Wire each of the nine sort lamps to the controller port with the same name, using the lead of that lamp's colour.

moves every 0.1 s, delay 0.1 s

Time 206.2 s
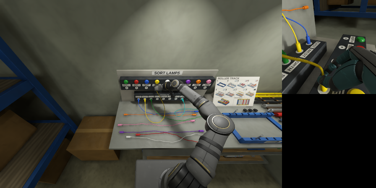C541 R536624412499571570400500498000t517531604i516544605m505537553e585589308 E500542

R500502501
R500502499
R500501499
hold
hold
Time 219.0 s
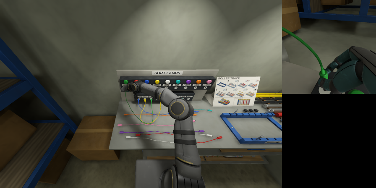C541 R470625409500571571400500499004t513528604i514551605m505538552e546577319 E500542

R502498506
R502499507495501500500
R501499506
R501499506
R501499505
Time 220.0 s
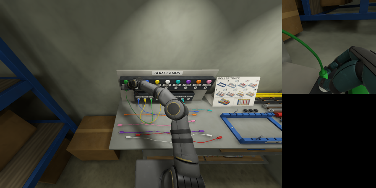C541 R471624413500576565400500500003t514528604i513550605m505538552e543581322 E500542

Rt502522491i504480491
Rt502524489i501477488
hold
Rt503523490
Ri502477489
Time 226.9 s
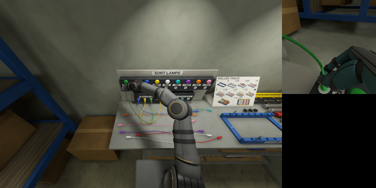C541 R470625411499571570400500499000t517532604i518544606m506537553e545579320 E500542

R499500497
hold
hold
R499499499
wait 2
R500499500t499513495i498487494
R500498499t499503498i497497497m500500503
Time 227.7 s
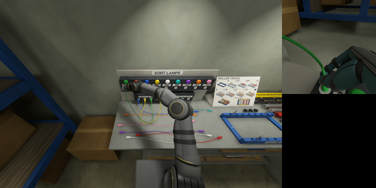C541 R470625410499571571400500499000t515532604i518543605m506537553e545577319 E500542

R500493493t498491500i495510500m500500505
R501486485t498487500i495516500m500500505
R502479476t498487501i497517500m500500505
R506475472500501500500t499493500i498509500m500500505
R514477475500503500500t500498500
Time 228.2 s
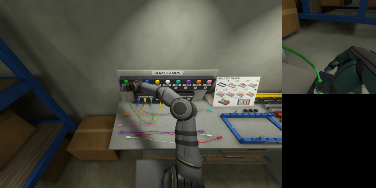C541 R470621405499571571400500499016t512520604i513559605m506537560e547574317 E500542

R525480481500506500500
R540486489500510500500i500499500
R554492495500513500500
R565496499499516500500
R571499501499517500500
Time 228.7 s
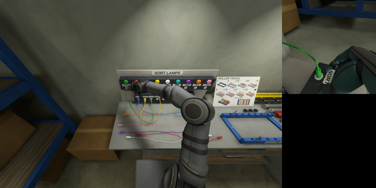C541 R484614399507570571400500510017t513519604i513560605m506537562e552562306 E500542

R573500501499518500500
R574500501500518500500
R574500501500519500500
R574501501500519500500
R574501502500519499500
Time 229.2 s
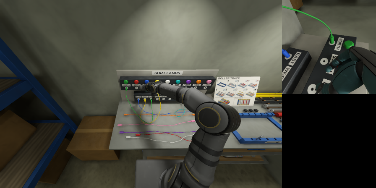C541 R513614400524571567406499534017t513519604i513560605m506537562e558556295 E500542

R575501502500518499500
R575500502500518500500
R574502502500518500500
R572509502500519500500
R570517502500519500500
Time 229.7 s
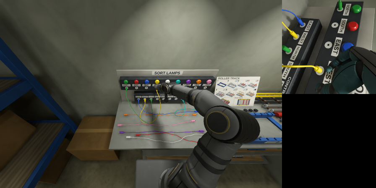C541 R543615400540571559417500556017t513519604i513560605m506537562e561553288 E500542

R568525502500519500500
R566531501500518500500
R566534501500518499500
R565535500500518499500
R565534497500519499500
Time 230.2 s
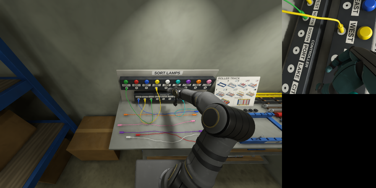C541 R570626401553571547434499575017t513519604i513560605m506537562e560554290 E500542

R566534494500519500500
R566534492500519500500
R566535492500518500500
R566535495500518499500
R566536497500518499500
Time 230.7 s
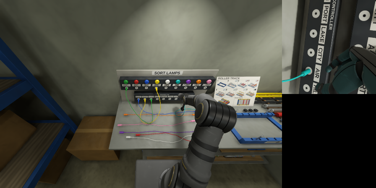C541 R596640398563571532455499589017t513519604i513560605m506537562e560559299 E500542

R564537499500518499500
R562539500500518500500
R558544500500518500500
R552547501500518500500
R542545501500516499500
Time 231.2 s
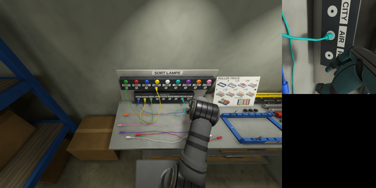C541 R622656397569571515479500598017t513519604i513560605m506537562e563571311 E500542

R531538501500513499500
R519525501
R509513500500504500500
R503505500
hold
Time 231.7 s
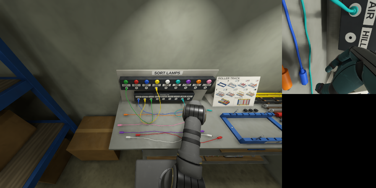C541 R632668397571571505493500600017t513519604i513560605m506537562e563586320 E500542

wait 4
R499500500
hold
hold
R500500500
hold
hold
R504510499500502500500
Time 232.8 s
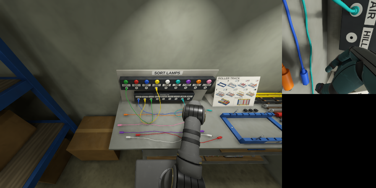C541 R632668397571571505493500600017t513519604i513560605m506537562e563586320 E500542

R507520498500503500500
R509527498500504500500
R509528498
R507523499500502500500
R505518499
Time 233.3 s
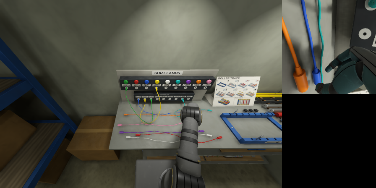C541 R635677396571571502497500600017t513519604i513560605m506537562e563594322 E500542

hold
R501505500
hold
Rt501504500i501496500
Rt501509498i501491498m500500497
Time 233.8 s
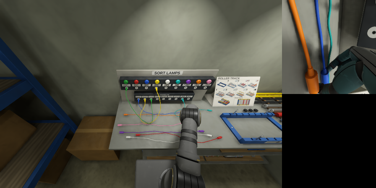C541 R635679396571571502497500600017t512519604i513560605m506537562e564596323 E500542

Rt502515496i502485496
R500500499t502520493i503480493
R500499499t502520493i503481493m500500497
R500498499t502519493i503481492
Rt501512497i502488496m500500497
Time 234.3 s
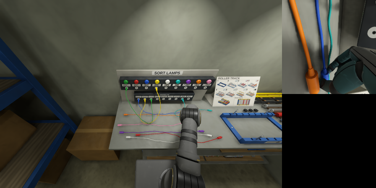C541 R635679396571571502497500600002t513529602i513550603m506537558e564596323 E500542

R500499500t501505499i500495499m500500497
Rt502508498i498492498
Rt503506498i500494498m500500498
Rt502509498i500491498m500500498
Ri501491497
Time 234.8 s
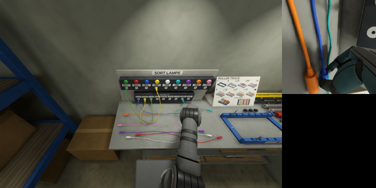C541 R635679396571571502497500600003t513528603i514551604m506537555e564596323 E500542

Rm500501498
hold
Rt501510497i501490497
R500494500
R500484499
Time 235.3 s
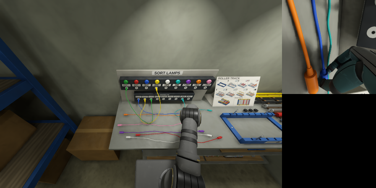C541 R635679396571571502497500600004t513528604i513551605m506538552e564596323 E500542

R498474494
R496470486
R492473474e496460485
R488481461e495458482
R484490449t501512496i502489496e495458479
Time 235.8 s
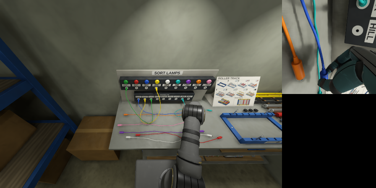C541 R633669389571571502497500600004t513528604i513551605m506538552e562583319 E500542

R482496441t501514495i502487495e495461478
R479499439t501517494i503484494e495465478
R477499441t502519492i504482492e493468478
R473495450t502521491i504479490e489471480
R468489463t503523490i500477488e482473481
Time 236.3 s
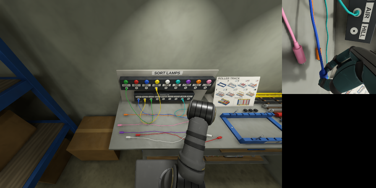C541 R626668369571571502497500600001t512530603i521549605m506538552e561571312 E500542

R461482482t506521491e473474483
R454474501t510521491e465477484
R449469516t511522490i502478489e459479485
R446466526t510520492i501481491
R446464532t508513496i500488496
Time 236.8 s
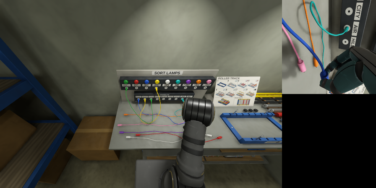C541 R610659365571571502497500600002t511529603i514550604m506538552e550561305 E500542

R447463537500498500500t505510497i500492497
R450462540500494500500t503510497i499491497
R453462541500489500500
R458461540500483500500t500510497
R461461537500479500500
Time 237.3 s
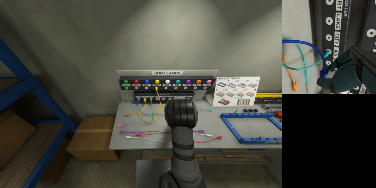C541 R590645380571571507490500600004t516528604i513551605m506538552e534557300 E500542

R464462533500476500500
R464465530500475500500
R463468528500474500500
R461471527500474500500
R459474524500474500500t499513495i502488495
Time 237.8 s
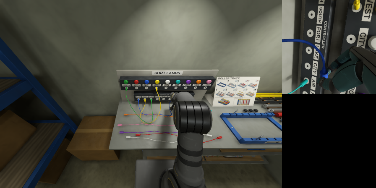C541 R573630394564571531455501589004t515528604i513551605m506538552e540553293 E500542

R457476520500474501500t500515494i503485494
R456478513501474501500t500518493i503483493
R455479507501474501500t501520492i504481492
R455479502501474500500t501522490i504478490
R454479500501474501500t501523489i504477489
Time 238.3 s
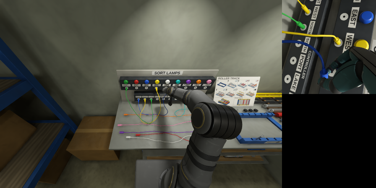C541 R556623400550571549429501571003t514529604i513550604m506538552e551552290 E500542

R454481500500474501500
R454483500500474501500t501522490i504477489
R454489499500474501500
R454498499500474501500t502519492i502479490e524515511
R455506499500474501500t504521491i503478489e522518516
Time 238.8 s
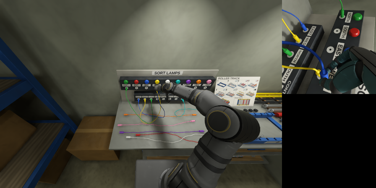C541 R537616400530571564409501542002t512530603i515551605m506538552e562554289 E500542

R455510499500474501500t503514495i502484494
R457512500500475501500t502508498i500490497
R461513502500478500500
R469514509501482500500t502509497i500490496
R476513520500487500500t502510497
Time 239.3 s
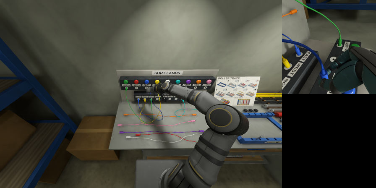C541 R518621401505571570400500507004t513528604i513550605m506538552e570564298 E500542

R485513527500491500500
R492511528
R497509522t502513495i502488496
Rt502516494i503486495
Rt501511497i501491497
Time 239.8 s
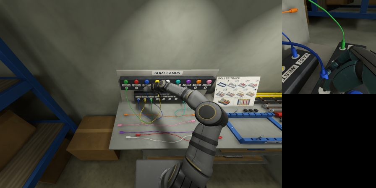C541 R514625409500571570400500499003t513528604i513550605m506538552e569571307 E500542

Rt501509497i501490497
hold
Rt501510497
hold
R501499501
R501498502497499500500
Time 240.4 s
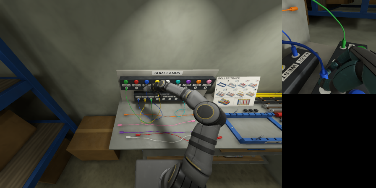C541 R514625410500571570400501499004t513528604i513551605m506538552e568572309 E500542

R501497503494498500500
R501498505494498500500
R501498506
R501499506498500500500
R501499506
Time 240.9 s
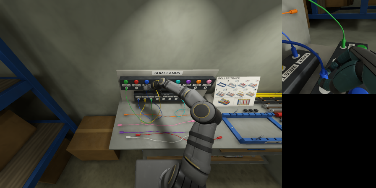C541 R514625412499575566400500497004t513528604i513551605m506538552e566573311 E500542

R501500505
R501499505
R502500504t500513495i502487495
Rt500515494i503485494
Rt500518493i503483492
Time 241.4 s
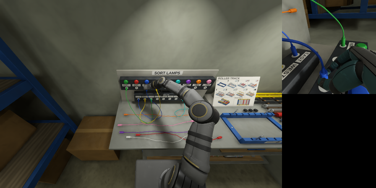C541 R514624413499575566400500498003t514529604i513550605m506538552e565574312 E500542

Rt500520492i503480491
Rt501522491i504478490
Rt501524489i503478489
Ri501478489
hold
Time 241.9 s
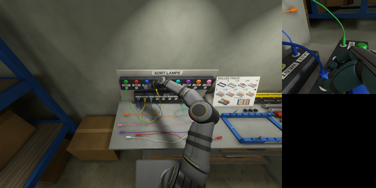C541 R515625413499575566400500498003t513529604i515550604m506538552e565574312 E500542

hold
R499499503500503501500t503527487i504474486
R498499504500506501500t504530484i505472483
R499499505t504531484i505471483
R501500507500504500500
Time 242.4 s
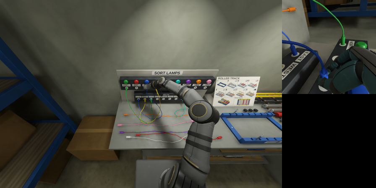C541 R514624414501575566400500501002t514529604i514550604m506538552e565574312 E500542

R503501509
R504501511
hold
hold
hold
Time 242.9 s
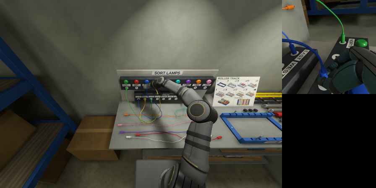C541 R514624415502576565400500503002t515529604i514550604m506538552e564574313 E500542

hold
R503501506t500517493i502484493
R503501505t499500500i500499500
R502500503t500499500i501501500
R501500501t499498500i501501500
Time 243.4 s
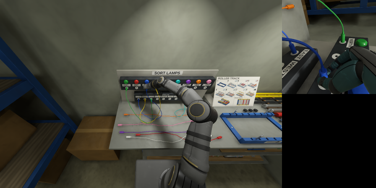C541 R515624415502576565400500503004t516528604i513551605m506538552e564574313 E500542

Rt499498500i500501500
Rt500498500i500502500
R500499499t500497500i500503500
Ri500502500
Rt499497500m500499504
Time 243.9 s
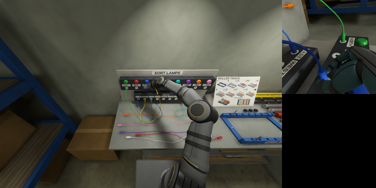C541 R514624415502575566400500503010t515524604i514555605m506538552e564574312 E500542

Rt498498500i499501500m500498506
R500500497i499502500m500499507
R500501494501499500500m500500505
R500501490503498500500m499500504
R500502487504497500500
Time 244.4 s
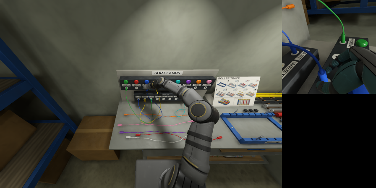C541 R514625414502575566400500503012t514522604i513557605m506536560e564573312 E500542

R500502485505497500500
R500502485505498500500
R500501488504498500500
Rm500501501
hold
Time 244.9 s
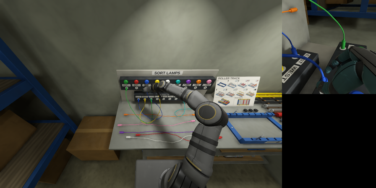C541 R514625409500571571400500500012t513522604i513557605m505536562e569571308 E500542

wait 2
R501500500t499501500
R502501501t499503500i499497500
Ri500497500
Rt500503500i500497500
Rt500503500i500496500
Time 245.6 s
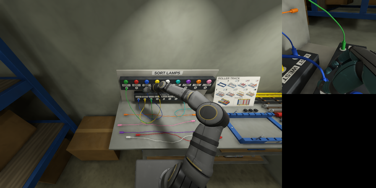C541 R514625408499571571400500499008t513525604i513555605m505537562e570571307 E500542

hold
Rt500503500i500496500
R501500501i501496500
R501500502t500503500i501496500
R501500504t500503500i500497500
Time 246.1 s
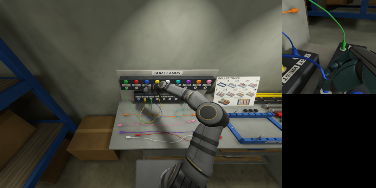C541 R514626408499571571400500499003t513528604i513550605m505537563e570571307 E500542

R501500506t500500501i499500500
R501499506t500503499i500496499m500500499
R502499506t500507497i501492497m500500497
R502499505t500506498i501495498
Rm500500497
